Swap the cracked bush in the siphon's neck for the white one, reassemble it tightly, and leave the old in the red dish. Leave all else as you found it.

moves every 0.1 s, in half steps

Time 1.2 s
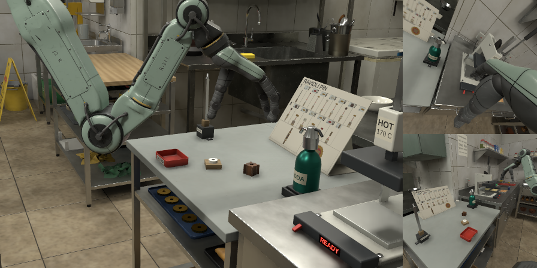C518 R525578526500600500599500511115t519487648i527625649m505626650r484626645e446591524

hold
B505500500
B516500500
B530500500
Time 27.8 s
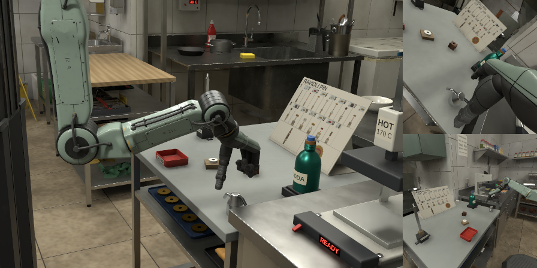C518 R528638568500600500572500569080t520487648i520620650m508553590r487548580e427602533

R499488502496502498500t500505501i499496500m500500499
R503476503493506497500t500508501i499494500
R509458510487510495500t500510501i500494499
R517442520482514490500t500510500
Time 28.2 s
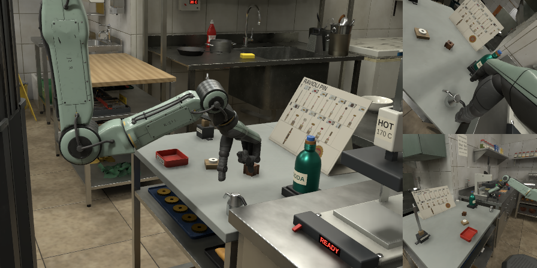C518 R530631570503600493576502565065t520497649i520609652m508553590r487548580e428602534

R532434533479518489500t500511500
R547432544476520490500t500511500i500497499
R560438553474520489500t500511500i500493500
R569446557472520488500t500511500i500490500
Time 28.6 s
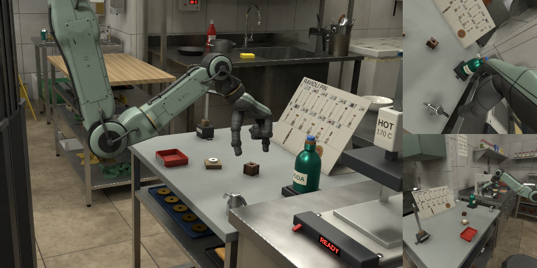C518 R541617579509596473585506552049t520510649i520604650m508553590r487548580e442600540

R573452559473522487500t500510500i500489500
R575456560475522487500t500509500i500489500
R577458559475520487500t500503500i500496500
R578462557475518487500t501519497i502481497m500500497r500501498
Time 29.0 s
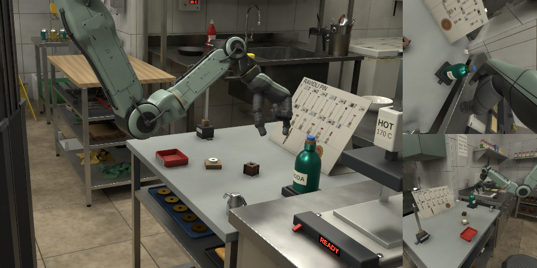C518 R558606591511588453593507535035t520519649i520594650m508553590r487548580e460592557

R576468552475518487500t500499500i500498500m499500500r500501500
R571472547477518488500t500499500i500499500m500500501r500500501
R563478542481514490500i498507501
R555488534482512490500i499502500
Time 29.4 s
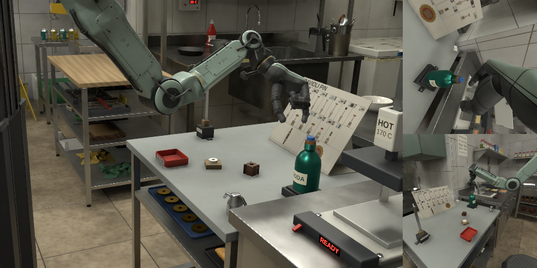C518 R573600601510578438598504522031t520521649i520590650m508553590r487548580e474580573

R548496529484512491500
R544502525486512492500
R533512518486510492500
R528522512488508493500
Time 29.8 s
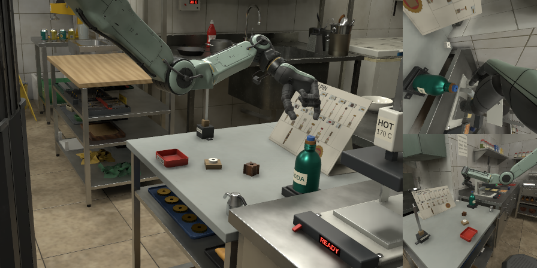C518 R580600605508570429599501513031t520521648i519591650m508553590r487548580e482568583

R525526508488508493500
R519530501489508495500
R513538495491506496500
R510542487493506495500
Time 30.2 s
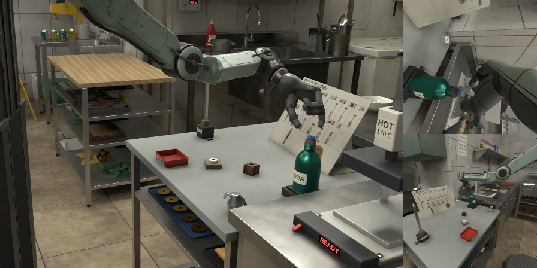C518 R585607605506563422600497506031t520521648i519591650m508553590r487548580e487559588

R506540481495504496500
R502532479
R501522483
R501512487
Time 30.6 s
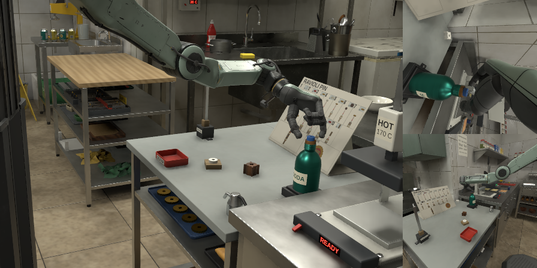C518 R586613602506561421600496505031t520521648i519591650m508553590r487548580e488559588

R500506494
hold
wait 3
R500500500
R500502500
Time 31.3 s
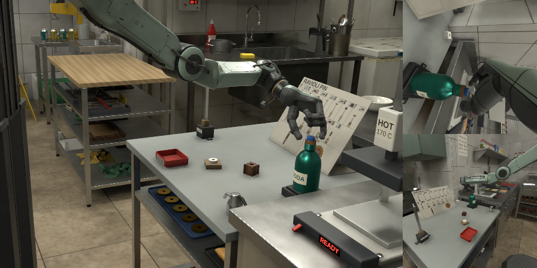C518 R586614601506562421600496505031t520521648i519591650m508553590r487548580e488559587

hold
hold
R502500501
hold
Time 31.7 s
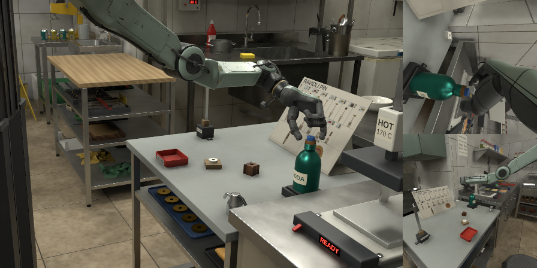C518 R586614601506562421600496505031t520521648i519591650m508553590r487548580e488559587

R500500500
Rt500502500i500498500
Rt500506500i500495500
Rt500509500i501492500
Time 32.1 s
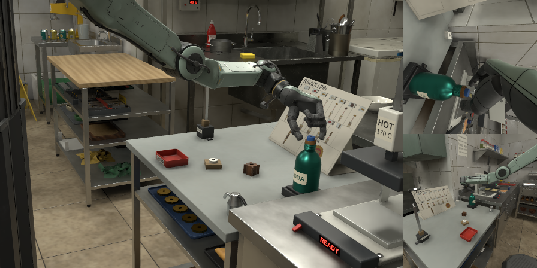C518 R586614601506562421600496505026t520525649i520588650m508553590r487548580e488559587

Rt500511500i501490500
Rt500510500i501489500
Rt500510500i501489500
Rt499506500i500496500
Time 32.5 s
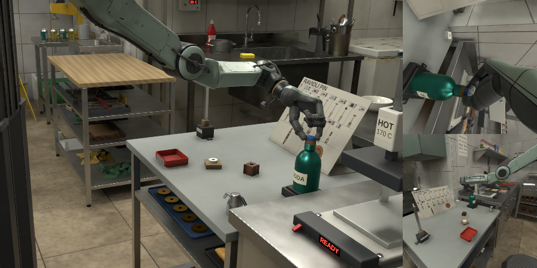C518 R586614601506562421600496505009t520536649i521576650m508553590r487548580e488559587

Rt500503499i500496499m500500499r500500499
Rt501509497i502489496m500500496r500500496
Rt502515495i503482494
R500498500t501510497i502489497m500500496r500500496
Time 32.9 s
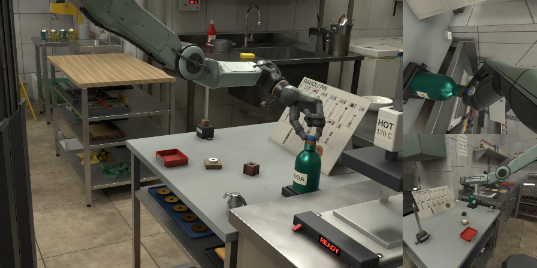C518 R586614601506562421600496505007t520537648i521574649m508553586r487548577e488559587

R500490500t501505499i501495499m500500496r500500497
R498476499m500500496r500500497
R498450499m500500496r500500497
R500426500t500507498i500492498m500500496r500501497
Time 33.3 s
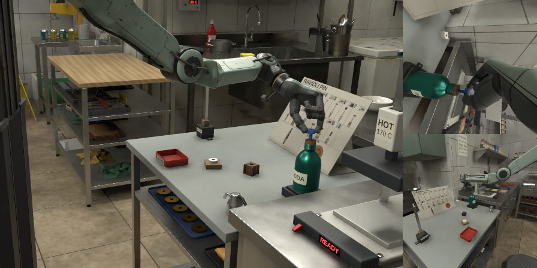C518 R586609601506562421600496505008t520537648i522575650m508553582r487549573e487561586

R500404500
R498396499t501509498i501490498m500500497r500501497
R500396500t501512497i502489497m500500497r500501497
R500404500t501514496i502487496m500501497
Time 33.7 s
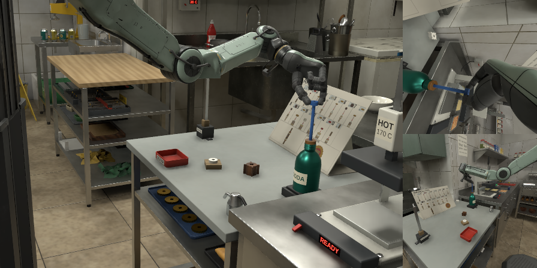C518 R586584601507562422600496505007t520537648i521574650m508553578r487550569e487561586

R500426500t501515496i502485495r500501498
R500454500t501517495i502484494r500502499
R501478498t501515496i502486496m500500499
Rt501510498i501492498r500501499
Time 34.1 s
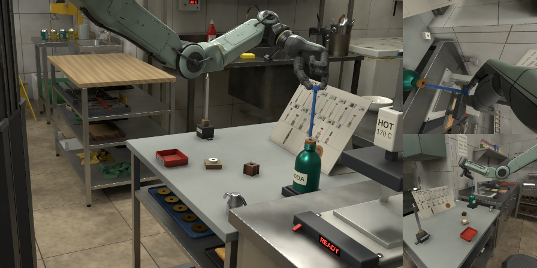C518 R586575601506562422600496505008t520537648i521574650m508554576r487552568e488558588

R500498500t501508498i501494498
Rt501507498i501493498
hold
hold
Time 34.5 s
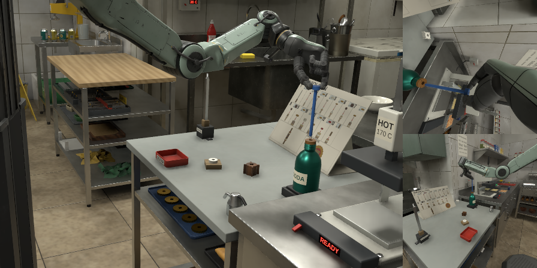C518 R585575601506562421600496505008t520537648i521575650m508554576r487552567e488558588

R498496499504502500500
R496494500512504497500
R486502503522506494500
R476516505529508493500
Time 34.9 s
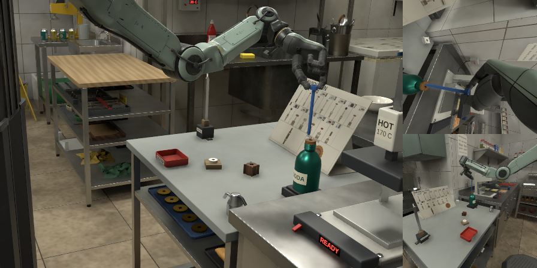C518 R583576602506571429600493501008t520537648i521575650m508554576r487552567e488560587

R469536506533510490500
R464552509534512491500
R459562509534512491500
R459566509534510491500
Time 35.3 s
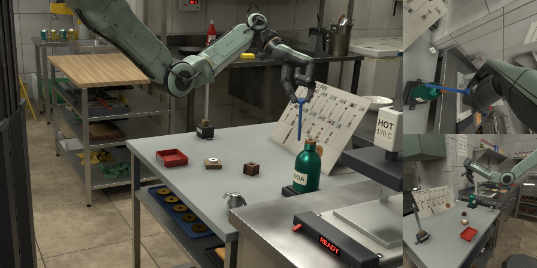C518 R576586605506584447599487491008t520537648i521575650m508554576r487552567e481570582

R459570509536510491500
R459568509536512491500
R459568509534512491500
R459570511534510491500
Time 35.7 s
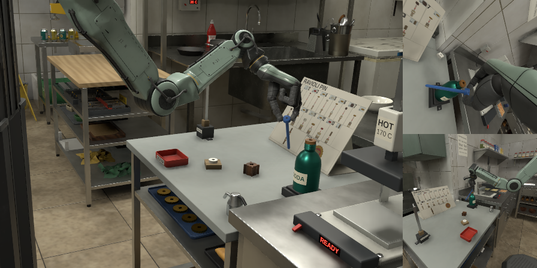C518 R566604608510596474596483477008t520537648i521575650m508554576r487552567e471581574

R457572510537510490500
R458570508537510490500
R458570508534510491500
R459572509534510491500
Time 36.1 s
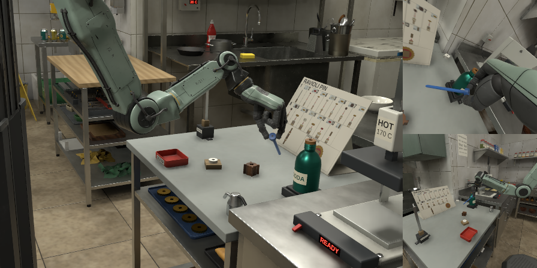C518 R557620612517599500592484465008t520537648i521575650m508554576r487552567e458591563

R462574508536510491500
R465574505536510491500t501508498i501491497
R470576505535510489500t501507499i501492498
R475578503535512489500
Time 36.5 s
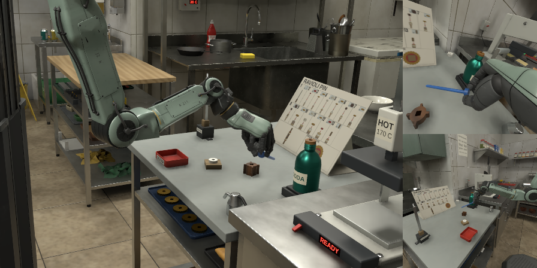C518 R550636614525594524588488454008t520537648i521574650m508554576r487552567e446597553

R480582500537512490500t501509498i501492498
R487582499537510490500t502511497i502490497
R491578496532508492500t502513496i502488496
R495570496525506493500t502514496i502486496
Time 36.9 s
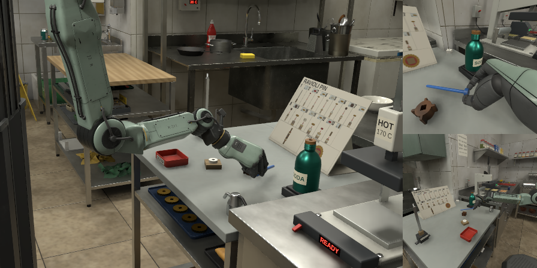C518 R548651615533584543584494447008t520537648i521574650m508554575r487552567e439600545

R499556497515504495500t502516495i502484495
R500540500508502497500t502517494i503482494
R500526500503502499500t502517495
R500514500t501511497i502488496
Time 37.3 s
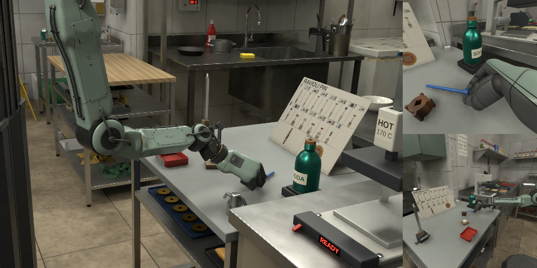C518 R548661615536580549583497444007t520538648i521574650m508554575r487552567e438600545

R500504500t501506499i501493498
hold
Rt501507498
Rt501508498
Rt501506499i501495499
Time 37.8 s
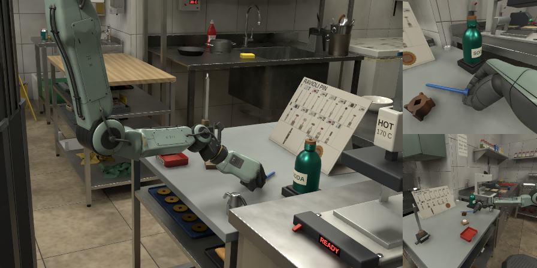C518 R548662615536580548583496444008t520537648i521574650m508554575r487552567e438600545

R500500500500498500500t500502500i500498500
Rt500499500i500501500
hold
Rt500499500
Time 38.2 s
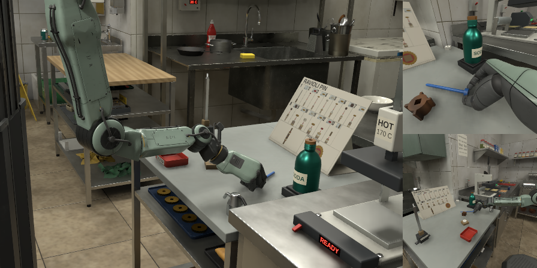C518 R548662615536580549583496445010t520535649i521576650m508554575r487552567e438600545

Rt500499500i500501500
Rt500496500i499503500
R500494500t500492500i499508500m500499503r500498504
R499486497500502500500t500488500i499510500m500499507r500497507
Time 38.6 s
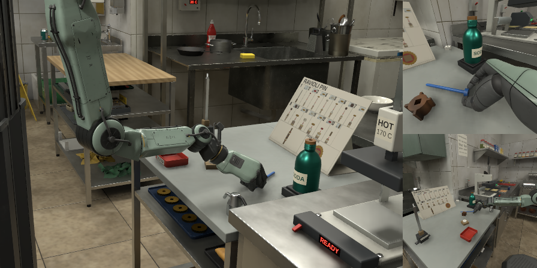C518 R548661615536580549583496445016t520532649i520579650m508554576r487552568e438600545

R497470497497500501500t499489500i499511500r500497509
R497452497t499492500i499509500m500500507r500498507
R499434497492498503500m500500507r500500505
R501418498489496506500m499500506r500500503
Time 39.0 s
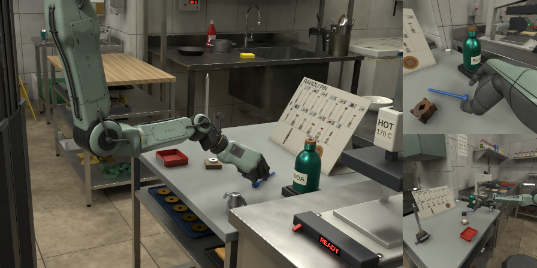C518 R547652614534582546584496445032t519521649i519591650m508553585r487548577e437600543

R504404500486492507500r500500502
R506400496481492509500m500500502
R511398489481492509500m500500501r500500501
R520400483481490509500
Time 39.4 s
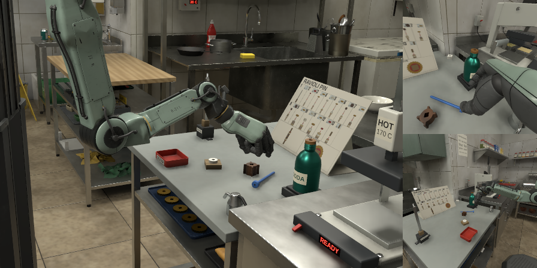C518 R548633613528588539586495450033t519520649i519592650m508552589r487548579e441600547

R533410473480490511500
R547420466478492510500
R562430465479492509500
R576440469481492509500
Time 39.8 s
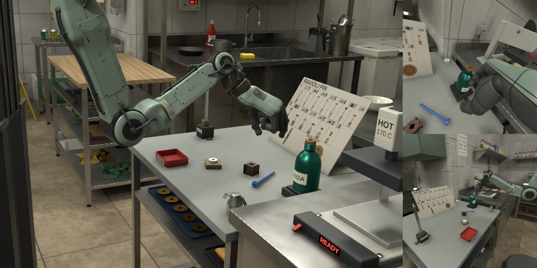C518 R558613605518595525590494458033t519520649i519592650m508552589r487548580e454595554

R585448477480492511500
R589458483479492509500
R586476491479492509500
R577498498479492509500
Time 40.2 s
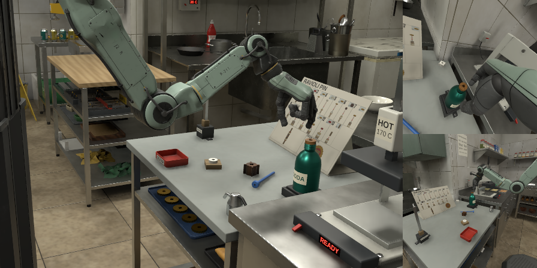C518 R576604600509599511593495465033t519520649i519592650m508552589r487548580e473585561

R558524501482492507500
R539546499485494505500
R520552500490496502500
R506546502496498500500
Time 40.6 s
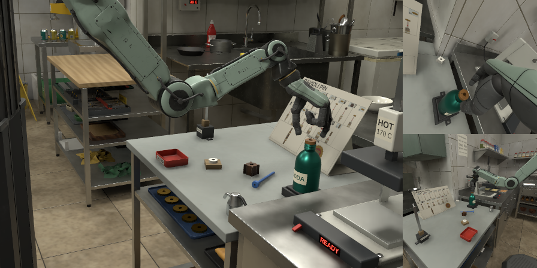C518 R586612600503600499595497470033t519520649i519592650m508552589r487548580e481579564

R499534502
R499520502
R499510502
hold
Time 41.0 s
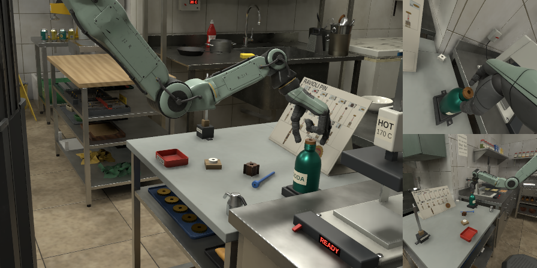C518 R586617600503600499595496470033t519520649i519592650m508552589r487548580e480580564

hold
hold
Rt500504500i500496500
Rt500507500i500492500
Rt500510500i501489500
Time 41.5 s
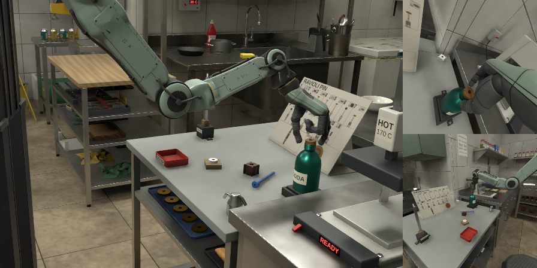C518 R586617600504600499595496470026t519524649i519587650m508552589r487548580e480580564

Rt500511500i501489500
Rt500511500i501489500
Rt500510500i500497500
Rt501503499i501493498m500500499r500500499
Rt502511496i503483495m500500497r500500497
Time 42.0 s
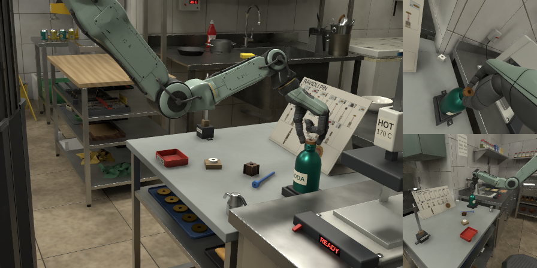C518 R586617600504600499595496470014t519534649i520581651m508552589r487548580e480580564

Rt502520492i504474491m500500496r500500496
Rt502521493m500500496
R498498499500490500500t502524493i504474492m500500496r500500497
R498498499500476500500t502524493m500500496r500500497
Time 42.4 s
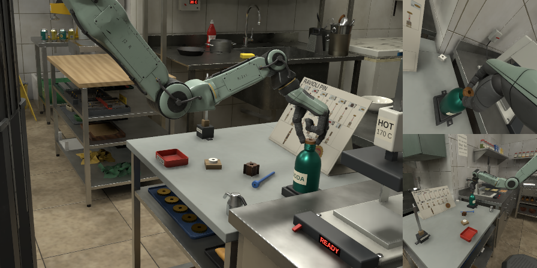C518 R586617600504600499596496473013t520533648i520578650m508553584r487548575e480580564

R498498499500466500500m500500496r500500497
R500498500500462500500i504474491m500500496r500501497
R500498500500462500500m500500496r500501497
R499496502502462501500
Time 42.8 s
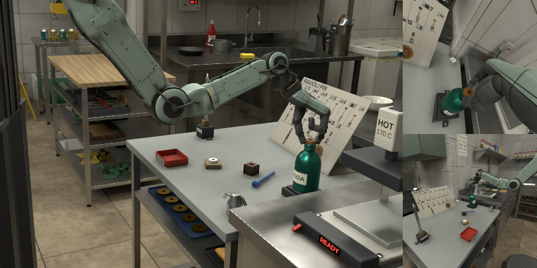C518 R586617600504600499600496500013t519534648i520578650m508553579r487549571e479583559

R499494502502462501500m500501497r500501497
R500494500500462500500
R499494497500464500500
R498492499502464501500r500501498
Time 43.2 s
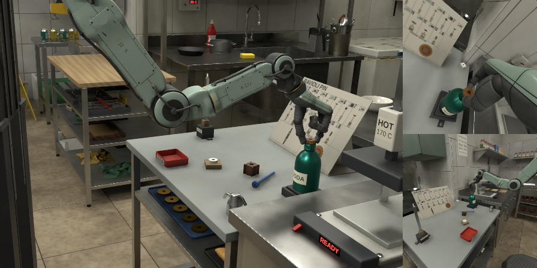C518 R586617600503600500596497528013t519534648i520578650m508554576r487550569e479583555

R500492500502462501500
R500492500500462500500
R498490499501462498500
R498488499502462501500
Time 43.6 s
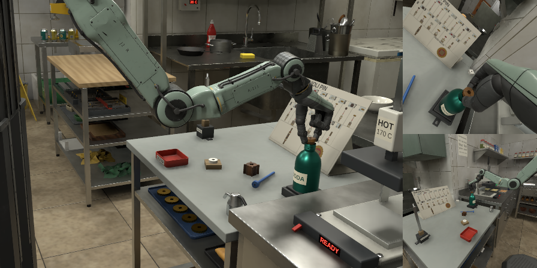C518 R586616600503600501584496555013t519533648i520578650m508554576r487551567e482582552

R500486500502472501500
R500484500
R498488499
R498488499500500500500
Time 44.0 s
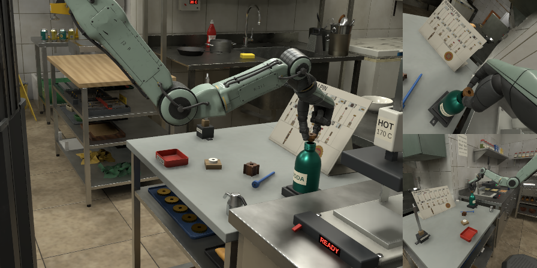C518 R586612600503600502576496565013t519533648i520578650m508554576r487551567e485580551

R498492499
R500496500
R500498500
hold
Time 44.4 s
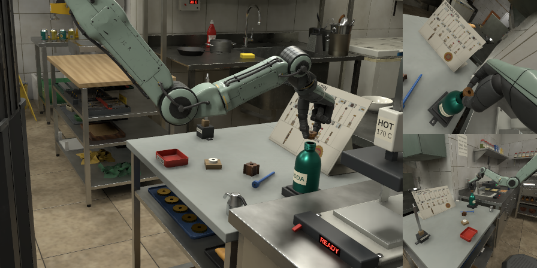C518 R586611600503600502576496565013t519533648i520578650m508554576r487551567e485580551

hold
R492494503500498500500
R483490510500494500500
R467492521500490500500
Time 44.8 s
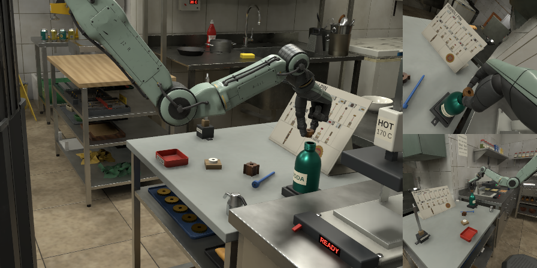C518 R583610602503600502574496567013t519533648i520578650m508554576r487551567e485580552

R450498531499488502500
R435504542499486502500
R423512550500484500500
R417520552500484500500
